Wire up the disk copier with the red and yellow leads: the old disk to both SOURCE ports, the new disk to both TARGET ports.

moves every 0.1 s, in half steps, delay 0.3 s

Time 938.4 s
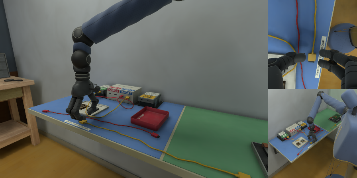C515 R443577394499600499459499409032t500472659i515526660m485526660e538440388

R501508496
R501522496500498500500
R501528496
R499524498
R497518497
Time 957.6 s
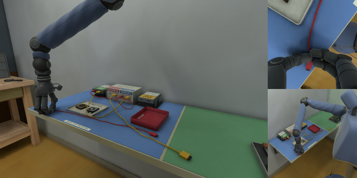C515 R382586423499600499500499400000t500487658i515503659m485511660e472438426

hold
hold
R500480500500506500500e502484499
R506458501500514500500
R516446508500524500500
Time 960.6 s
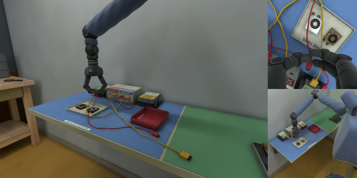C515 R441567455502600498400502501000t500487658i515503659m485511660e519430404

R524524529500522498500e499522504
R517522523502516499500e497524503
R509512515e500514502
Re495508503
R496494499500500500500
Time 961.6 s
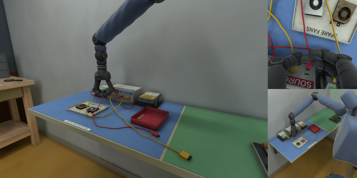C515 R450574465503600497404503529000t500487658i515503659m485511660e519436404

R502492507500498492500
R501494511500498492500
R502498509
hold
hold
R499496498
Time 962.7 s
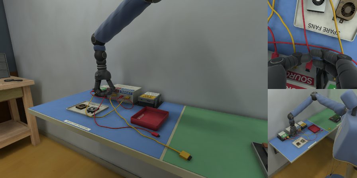C515 R451574467507600497404507528000t500487658i515503659m485511660e516435406

hold
R498496501498500500500
R499496504496498499500
R501498504
R501498502498500500500
R501498502
R500498502
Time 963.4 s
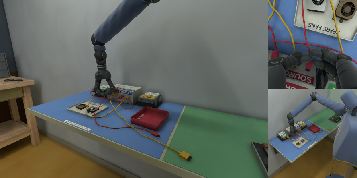C515 R451574468507600496404508527000t500487658i515503659m485511660e515435407

hold
Rt500505498i500497499m500494498
Rt500506497i500496498m500493497
Rt500507496i500495498
Rt500509495i500494497m500491496
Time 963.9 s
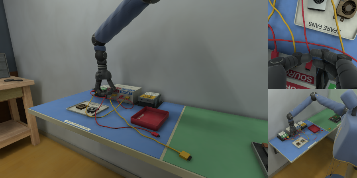C515 R452575469507600495404508527000t500487658i515503659m485511660e515435407

Rt500510494i500493496m500491495
hold
R497496497m500490495
R496496499
Rt500509495i500494497m500492496
R498498501t500506497i500497498m500494497
Rt500507496i500496497
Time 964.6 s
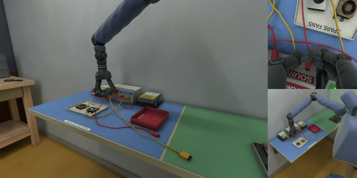C515 R452575469507600495404508527000t500487659i515503660m485511661e515435407

R500496500t500508495i500495497m500492496
Rt500509495i500494497
Rt500510494i500493496m500491495
Rm500490495
R498498500499500496500
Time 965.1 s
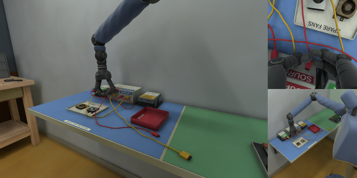C515 R452575469507600495404508527000t500487659i515503660m485511661e514435407

R498498501496500493500
hold
R501496504
R503496505
R505496505
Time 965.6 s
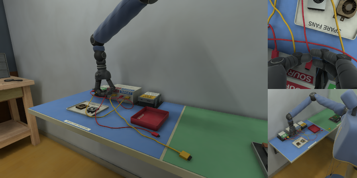C515 R452575469510599493404512527000t500487659i515503660m485511661e512435409

R504498507
R504498507
R504498509
hold
R502496507
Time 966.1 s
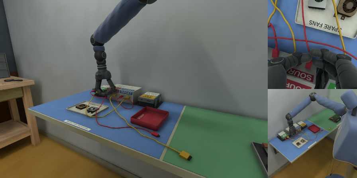C515 R452575470511599493405512527000t500487659i515503660m485511661e511435409

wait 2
R501496504t500509494i500495496m500492495
R498496500t500501498i500505499m500500498
Rt500492501i500515500m500508499
Rt500490500i500516500m500510499
Rt500489500i500515501m500510500
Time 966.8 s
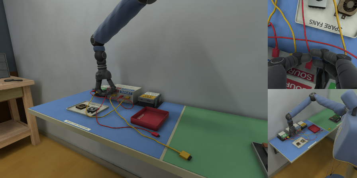C515 R452575470511599493405512527000t500487659i515503660m485511661e511436409

R497496497t500491500i500508501
Rt500497500
R495494497t500501500
R497494497
hold
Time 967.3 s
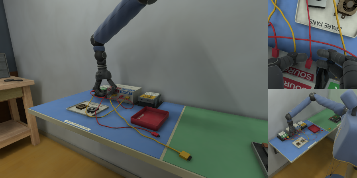C515 R452575470511599493405512527024t500475658i515521660m485522660e511435409

hold
hold
R498474485500506500500t500496500i500505500m500504500
R502454469500514500500e525478484
R518454447502524500500e548480467
R535470426502532500500e566490451
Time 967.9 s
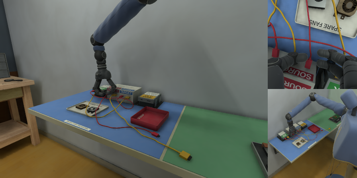C515 R452574470511599493405512527023t500477658i515521660m485522660e511435409

R550490416501538502500
R556496417501540502500
R558502416500540502500
R556504415500538502500e574510428
R555504415501538502500
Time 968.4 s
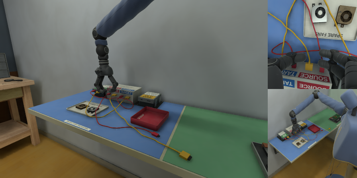C515 R459566456508599493413511548031t500473659i515526660m485526660e525432399

R555502415501538502500
R557504413501538502500
R558500416502538500500
R558502416502538500500e561510404
R556502415502538500500
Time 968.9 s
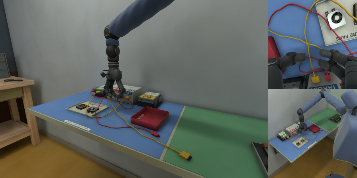C515 R474568434504600492435508576031t500473659i515526660m485526660e546435378

R555502415502538500500
R555502413502540500500
R556504415502540500500
R556504415502538500500
R557504413502538499500e538510382
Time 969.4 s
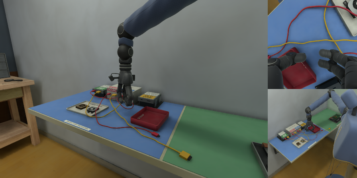C515 R490568413500600494466505594031t500473659i515526660m485526660e563438352

R556502415502538499500
R556502417502538499500
R555502415500538498500
R555502415500538498500
R555502415502538499500
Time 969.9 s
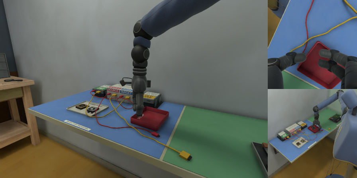C515 R506570391499600497501503600031t500473659i515526660m485526660e574442320

R556504415502538499500
R555502415502538499500e491520366
R555502415500538498500e487522365
R552504418502538499500e480512375
R547512427500534498500e483490403
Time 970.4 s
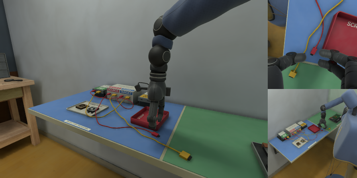C515 R522571369499600500535501594031t500473659i515526660m485526660e577445286

R540518438501530496500e483488428
R526526461501522496500e489492460
R514532479500516498500e496498484
R504520493e500498498
hold
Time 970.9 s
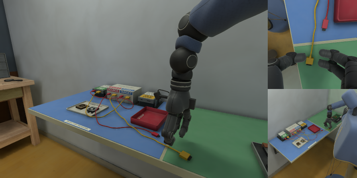C515 R535574350501600501563499577031t500473659i515526660m485526660e573447258

hold
R496496499
hold
hold
R498498501
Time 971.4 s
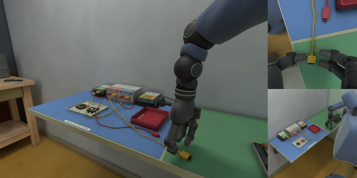C515 R538578347502600501569498573031t500473659i515526660m485526660e573446256

hold
hold
hold
R499510498500496500500
R499522498502490500500
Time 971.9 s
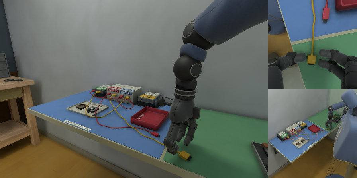C515 R537578348502600501569498573031t500473659i515526660m485526660e573446256

R499526498
R500522498500494500500
R499516498
R498510500
R498504500
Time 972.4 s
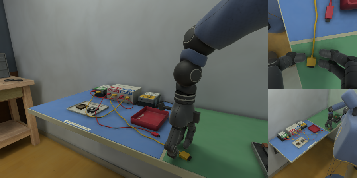C515 R537582347501600502565498576031t500473659i515526660m485526660e573446258

hold
hold
R498502501t500499501
R497502503m500500501
Rt500499502
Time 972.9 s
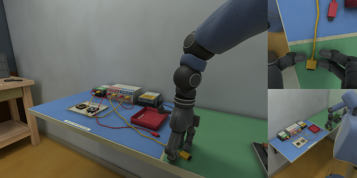C515 R537585347501600501564499577031t500473658i515526660m485526660e574446260

hold
Rm500501501
Rt500499502
Rt500503502i500496501m500496501
Rt500504501m500495500
Ri500495500
Rt500503500i500495500m500495500
Rt500503500i500495500m500495500
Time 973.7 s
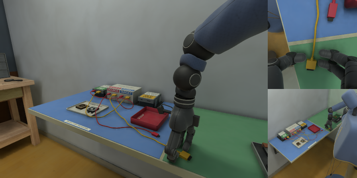C515 R537585347501600501564499577030t500473658i515526660m485525660e574446260

Ri500495500m500495500
Rt500503501i500495500m500495500
Rt500503501i500495500m500495500
Rt500503501i500496500m500495500
Rt500504501i500496501m500495501
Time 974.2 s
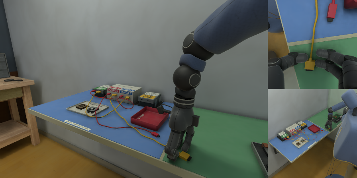C515 R537585348501600501564499577018t500478658i515518660m485518660e574446260

Rt500500501i500496501m500501501
Rt500499500i500495500m500501500
Ri500495500
Ri500495500
Rt500499501i500496500
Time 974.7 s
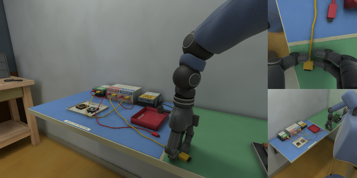C515 R537585348501600501564499577010t500480658i515512660m485513660e574446260

Ri500496500
Rt500503500i500499500m500499500
Rt500506499i500498499m500496499
Rt500510497i500496497m500493497
Rt500510496i500494497m500491497
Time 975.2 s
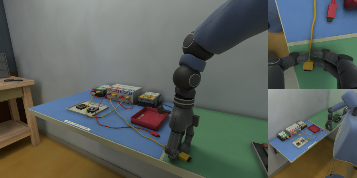C515 R537585348501600501564498577007t500480657i515505659m485514660e574446260

Rt500509496
Rt500509496
Ri500495497
Rm500490496
hold
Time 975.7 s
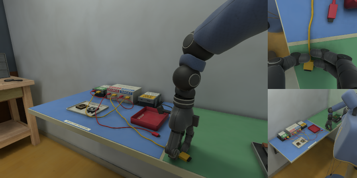C515 R537585348501600501564498577003t500483657i515503658m485514660e574446260

hold
R496480501502494500500
R492458506502488500500e493506478
R483440518500478500500
R471434532500468500500
R464440543500462500500
R461448548498462500500
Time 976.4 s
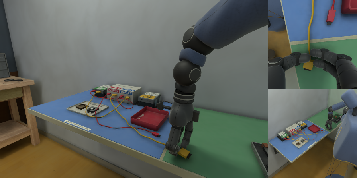C515 R536580349501600502559498581002t500483658i515502659m485513660e573446258

R461452550498462500500
R459456549500462500500
R459460549500462500500
R461462550500462500500
R462468554500462500500
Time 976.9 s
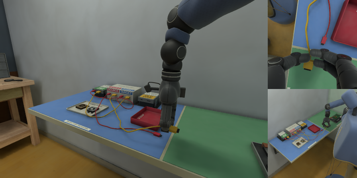C515 R527566360500600502529498596002t500483658i515502658m485513660e575445268

R463474557500462500500
R464482559500462500500
R466488562498464500500
R467494564500464500500
R467496566500462500500
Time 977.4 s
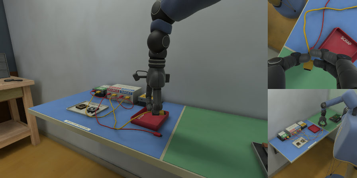C515 R518558375499600502495498600002t500484658i515502658m485513660e577444286

R467500566500462500500e494492581
R469502566500462500500e491490584
R473504567500462500500e489490578
R475506566502462500500e486496571
R479508565502462500500e485496566
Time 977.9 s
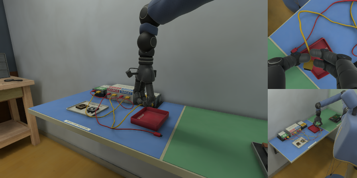C515 R509558392499600501461499592002t500484658i515502658m485513660e576443310

R488510563500464500500
R497514561500464500500
R506518559502462500500
R519524556502462499500
R527528556500464498500
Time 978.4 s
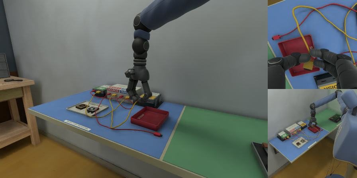C515 R504562410498600499432499574002t500484658i515502658m485513660e571441330

R530530553500466500500
R525530548502470500500e487506534
R522530536502478499500e488504530
R516524527502484499500
R507514512
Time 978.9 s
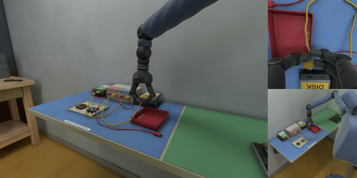C515 R510570425497600498412498548002t500484658i515502658m485513660e567442342

hold
hold
hold
R498496500
hold
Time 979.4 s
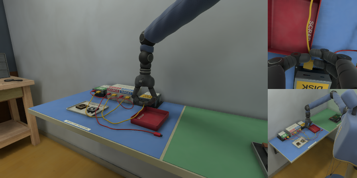C515 R513575430498600499408498539002t500484658i515502658m485513660e565443346

R500496500501498496500
R501494502500496492500
R501492504499494489500
R502492507499494487500
R502494507499496489500
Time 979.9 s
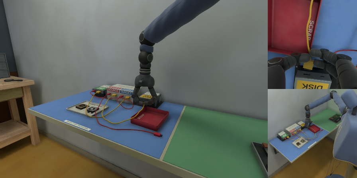C515 R514575431500600500408500538002t500484658i515502658m485513660e565443347

R502498507500498492500
R503500503500498494500
hold
hold
hold
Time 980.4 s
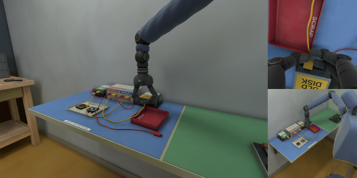C515 R515574433508600499407508535002t500484658i515502658m485513660e563442352

hold
R496496499
hold
R497494497
hold
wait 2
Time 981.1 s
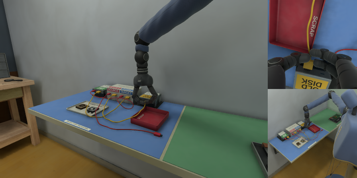C515 R515574433509600499406509534002t500484658i515502658m485513660e562442353

R498500500
R500502502500500502500
R501502502
R501498502
R500498502
R500498502t500510495i500495497m500490496
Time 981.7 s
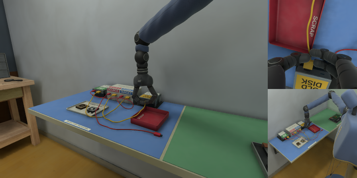C515 R515575433508600499406508534002t500484658i515502658m485513660e562443353

hold
R500496500
hold
hold
R498498500498500493500
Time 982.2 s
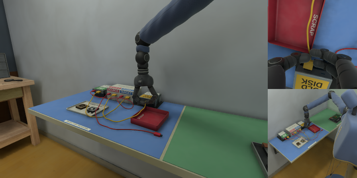C515 R516575434508600499406508534001t500484658i515502659m485513660e562443353

R498498501495500488500
R499496504
R501496504
R503496505
R502496507
R504496509
